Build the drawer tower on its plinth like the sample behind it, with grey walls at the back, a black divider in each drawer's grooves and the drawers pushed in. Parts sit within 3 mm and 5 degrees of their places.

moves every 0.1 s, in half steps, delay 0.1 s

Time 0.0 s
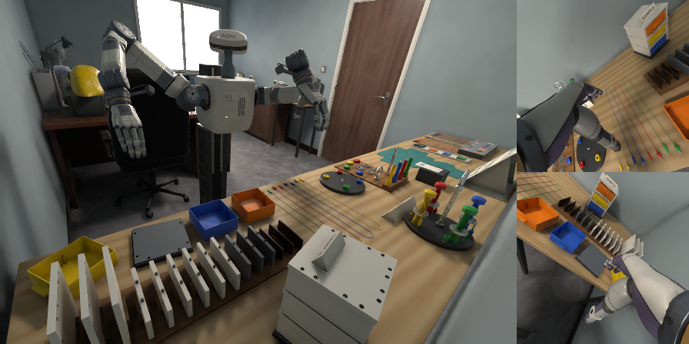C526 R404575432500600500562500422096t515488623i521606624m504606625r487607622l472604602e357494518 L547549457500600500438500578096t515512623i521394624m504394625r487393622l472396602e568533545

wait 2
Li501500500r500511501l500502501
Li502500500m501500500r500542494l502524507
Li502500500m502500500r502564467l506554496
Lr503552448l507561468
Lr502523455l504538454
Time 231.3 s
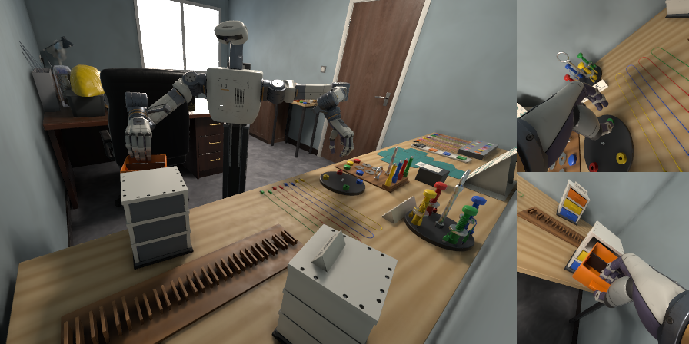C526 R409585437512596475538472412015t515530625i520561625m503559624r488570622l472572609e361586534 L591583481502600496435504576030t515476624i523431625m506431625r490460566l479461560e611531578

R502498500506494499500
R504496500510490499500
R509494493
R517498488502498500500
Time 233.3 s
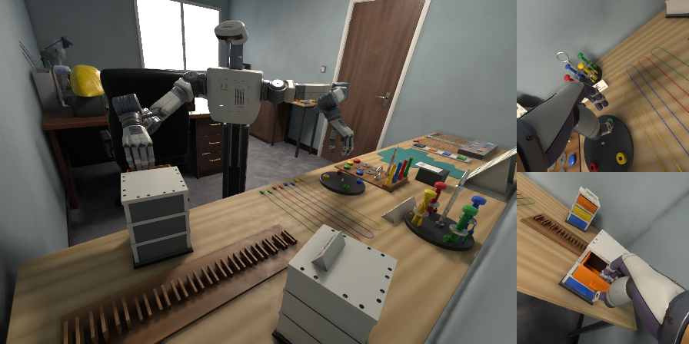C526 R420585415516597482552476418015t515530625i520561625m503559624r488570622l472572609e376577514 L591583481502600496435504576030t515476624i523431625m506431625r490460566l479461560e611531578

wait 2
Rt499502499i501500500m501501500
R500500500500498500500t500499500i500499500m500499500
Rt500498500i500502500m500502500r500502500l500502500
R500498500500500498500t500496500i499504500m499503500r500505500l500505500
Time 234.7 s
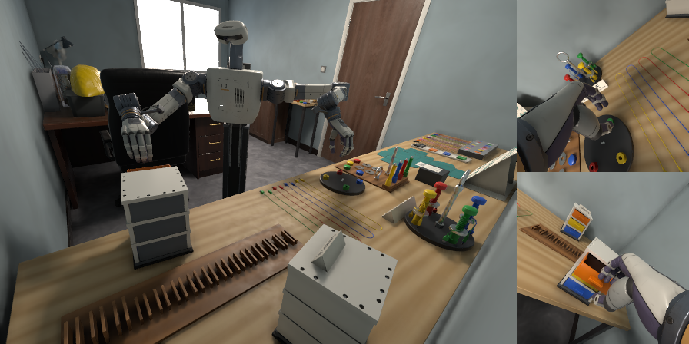C526 R413582426522592468549461422030t515524624i521569625m504569625r487570622l472572609e366585527 L591583482502600496435504576030t515476624i523431625m506431625r490460566l479461560e611531578

R510550485511508507500
R520532463507506505500
R527512453
R527504453
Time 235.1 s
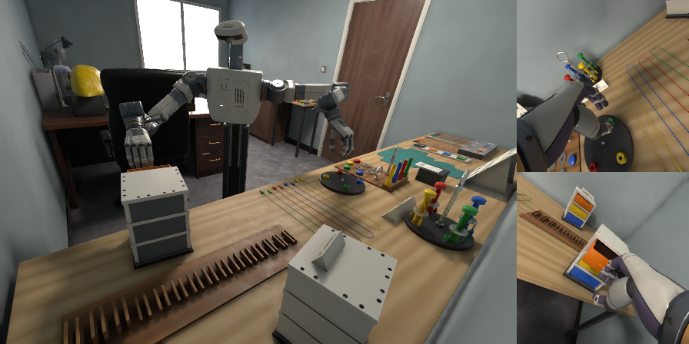C526 R414591425516595473546469417030t515524624i521569625m504569626r488570622l472572609e368586527 L591583481502600496435504576030t515476624i523431625m506431625r490460566l479461560e611531578

R523500457
R520500463
R515498472
R510498481
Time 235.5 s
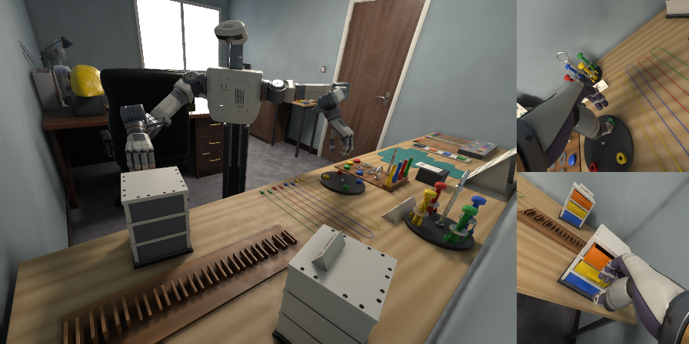C526 R419592416515595474546470416030t515524624i521569625m504569626r487570622l472572609e375584520 L591583482502600496435505576030t515476624i523431625m506431625r490460566l479461560e611531578

R505500491
hold
hold
hold
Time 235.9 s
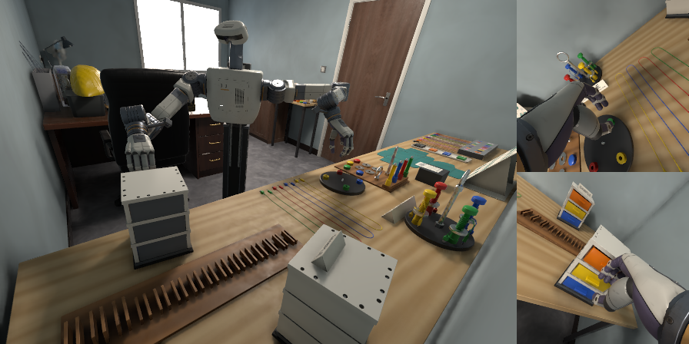C526 R420592414515595474546470416030t515524624i521569625m504569626r487570622l472572609e377583518 L591583482502600496435504576030t515476624i523431625m506431625r490460566l479461560e611531578

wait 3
R490496515t500488500i500512500m500513500r500511500l501512500
R482488532i500513500
R475464543i500510500r500510499
R477440545
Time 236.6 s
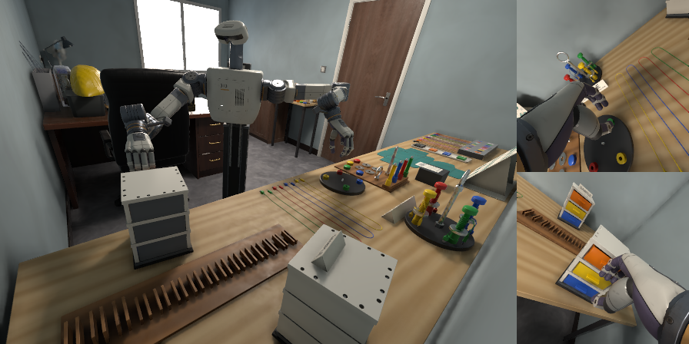C526 R418591417515595474546470416047t515516624i521578625m504578626r487578622l472581610e374584520 L591583481502600496435504576030t515476624i523431625m506431625r490460566l479461560e611531578

R480420537
R487418526r500501500
R493430513
R498450502
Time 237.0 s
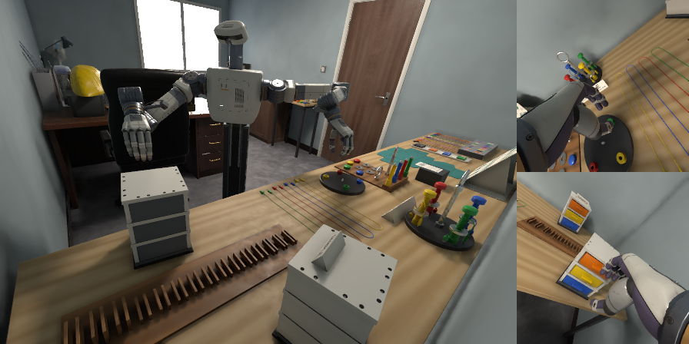C526 R415576424515595473546470417054t515512624i521581625m504582626r487582621l473584609e368580521 L591583482502600496435505576030t515476624i523431625m506431625r490460566l479461560e611531578

R502474498
hold
R500500498
hold
